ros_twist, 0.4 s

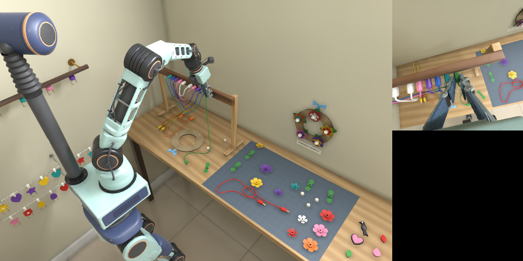R 613 64 351, 37 2 -93, 3 -100 -1, 14. Base. Camera -220 -786 1123, 50 58 -65, 71 -70 -7

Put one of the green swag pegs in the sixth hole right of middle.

twist: {linear: {x: 0.020, y: 0.001, z: 0.001}, angular: {x: 0.00, y: 0.00, z: 0.00}}
gripper: {position: 0.000}
cmd_vel: {linear: {x: -0.001, y: 0.000}, angular: {z: 0.000}}
